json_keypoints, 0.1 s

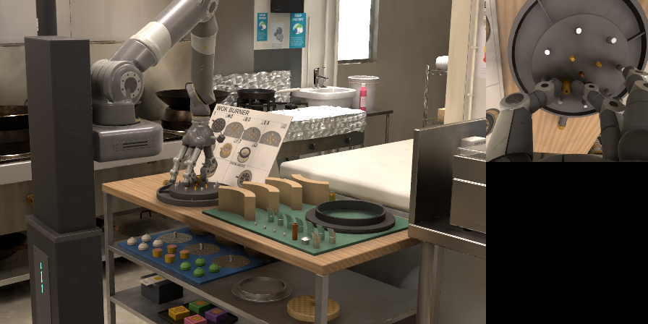R 498 303 70, -5 -2 -100, -96 -28 5, 14, tips 0 -21 175, 30 97 176, 0 17 178, -30 94 176. Camera -743 -1751 632, 56 80 -21, 82 -57 1
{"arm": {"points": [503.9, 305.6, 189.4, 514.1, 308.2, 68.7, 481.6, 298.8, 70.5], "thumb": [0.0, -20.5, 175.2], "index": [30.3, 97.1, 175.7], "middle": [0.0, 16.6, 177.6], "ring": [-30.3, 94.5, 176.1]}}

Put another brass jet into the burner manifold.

{"arm": {"points": [504.2, 304.9, 189.3, 507.8, 304.9, 68.9, 487.9, 302.5, 70.0], "thumb": [0.0, -9.0, 170.7], "index": [30.3, 96.0, 175.7], "middle": [0.0, -0.9, 170.1], "ring": [-30.3, 95.0, 175.9]}}
